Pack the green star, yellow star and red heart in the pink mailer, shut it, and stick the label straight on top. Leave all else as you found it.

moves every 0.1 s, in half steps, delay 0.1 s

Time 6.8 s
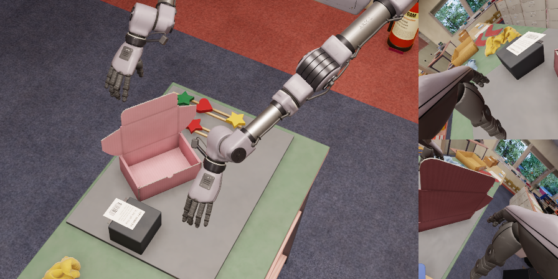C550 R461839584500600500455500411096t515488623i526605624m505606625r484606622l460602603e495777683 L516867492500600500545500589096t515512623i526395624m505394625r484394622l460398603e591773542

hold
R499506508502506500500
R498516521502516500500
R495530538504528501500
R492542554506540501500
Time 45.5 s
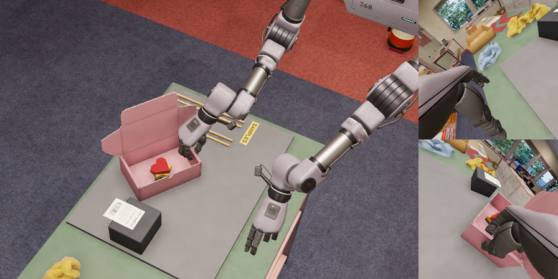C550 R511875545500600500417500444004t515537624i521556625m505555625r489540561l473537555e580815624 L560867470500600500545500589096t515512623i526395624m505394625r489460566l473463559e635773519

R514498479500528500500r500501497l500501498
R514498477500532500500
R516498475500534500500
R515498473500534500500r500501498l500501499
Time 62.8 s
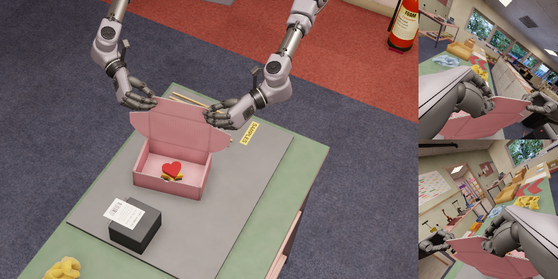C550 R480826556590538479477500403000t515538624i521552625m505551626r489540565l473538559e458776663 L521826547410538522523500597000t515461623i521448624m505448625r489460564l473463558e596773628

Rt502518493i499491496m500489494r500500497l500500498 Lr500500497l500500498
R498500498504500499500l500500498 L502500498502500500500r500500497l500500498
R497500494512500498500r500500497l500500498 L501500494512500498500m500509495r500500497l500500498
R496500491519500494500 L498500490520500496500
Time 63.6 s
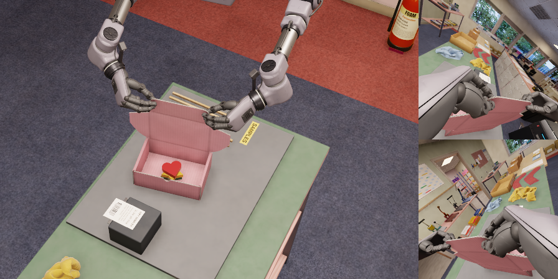C550 R479826554592537484477516404000t515538624i521551624m505551625r488541558l473539553e462779660 L520826545411537527523484596000t515461623i521448624m505448625r488459557l473462553e591776628

R496504487524500496500 L497504486525500493500
R495506485524500496500 L497506486526500495500
R496508487525500493500 L497508486524500496500r500499499l500499499
R496508487525500493500 L497510486525500493500
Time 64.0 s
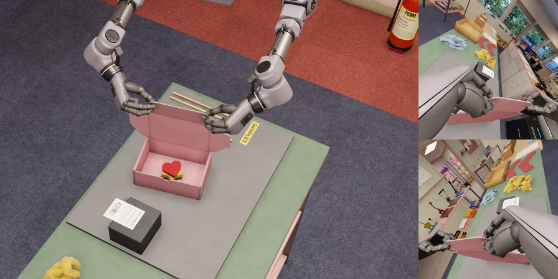C550 R479827552593536490478533408000t515538624i521550624m505551626r488542556l472540551e465782655 L519827542413535533522467592000t515461624i521449624m505447625r488458556l473461552e587780625

R496512487530500495500t503520492i500494497r500501500l500501500 L497512486529500493500
R495514485531500494500 L497516486531500492500
R497518486531498494500 L499518486531500492500
R497518486531498494500 L498520488531502492500
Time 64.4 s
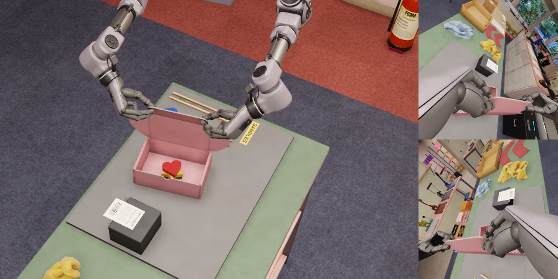C550 R478828549595532496480551416000t515538624i521550624m505551625r488542556l472540551e466787648 L519828539414532539520449584000t515462624i521449624m505448625r488457555l472460551e583785620

R496520489533500494500 L498520488533502492500
R496520489535500494500 L498520490533500492500
R496522491535500494500 L499522492535500492500
R499522492533498492500 L501522492535502492500i499509496m500507496
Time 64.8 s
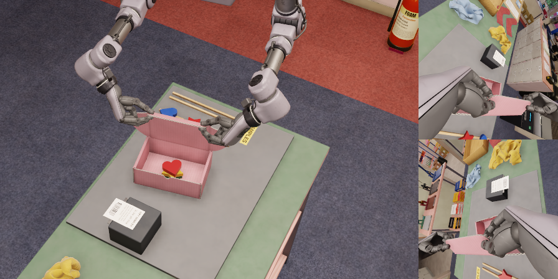C550 R477831546596527503483569430000t516538624i521552625m505550625r488543556l472540551e466792639 L518831536415527546516431571000t516461624i521448625m505449624r488457555l472460551e579790613

R499522494533498492500i499491497m500492496 L499524494535502492500
R499522494533498492500 L499522496533502492500
R499524496535500494500 L500524498533502492500t500483493i499510496m500505497
R500522498531500494500 L500522500531500492500
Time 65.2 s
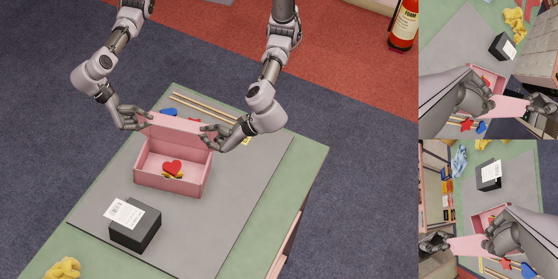C550 R477835545598520509488585448000t516538624i521553625m505549625r488543556l472540551e463796630 L518835535417520552512415552000t516461624i521447625m505450624r488457555l472460551e576794604

R500518500526500495500 L502518502527500493500
R500514502520498496500t500519492i499489495 L500514502520502496500
R500512500518500497500 L500514502518502497500
R500512500518500497500 L500512502518500497500t498484493i499512495m500504498
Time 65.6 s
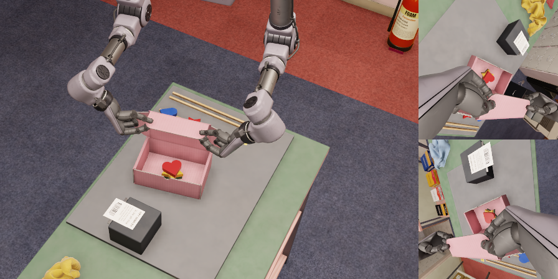C550 R477839545598514512491593465000t517538624i521553626m505548625r488543556l472540551e461798625 L518838535418513555508407535000t517461624i521446625m505450624r488457555l472460551e574797598

R500512502518500497500 L501512504517500495500
R500510502513498496500m500495497 L501510504514502497500
R500502500502498500500 L500502502502502500500
R500494500488500502500 L500494502488500502500
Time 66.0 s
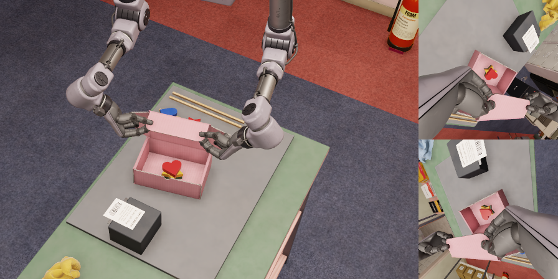C550 R477840545599509514494597477000t516538624i521553625m505548625r488543556l472540551e460799621 L518840535418509557505403523000t516461624i521446625m505451623r488457555l472460551e573798595

R500486502480500504500 L501486504481500506500
R500482502476500504500 L501482504477500506500
R500478500475500507500 L500480502475500507500
R500480502474500505500 L501480504475500507500
